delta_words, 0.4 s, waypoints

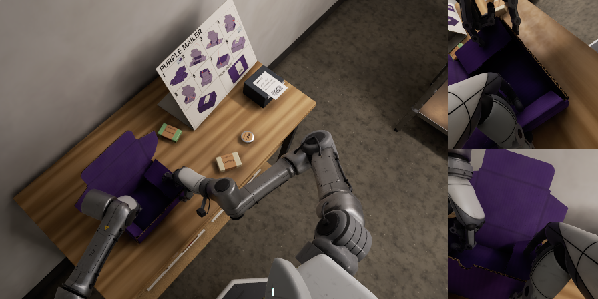R -149 1237 438, -48 88 -2, -65 -34 68, 46, tips 12 8 133, 16 94 134, 7 47 80, -11 44 72. L -303 1271 330, -25 92 -29, -60 -38 -71, 21, tips 15 -22 123, 18 -72 121, 7 -47 72, -11 -45 64. Base. Camera 1303, 2 90 43, 100 -2 0

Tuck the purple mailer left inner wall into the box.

R right 3 down 9 away 2 tipnear 1 cw 1 tipright 1 close 15t500502500i498480498m500500500r500499500 L left 6 down 6 near 3 tipnear 1 close 16t501490498i500502502m500500502r500501502
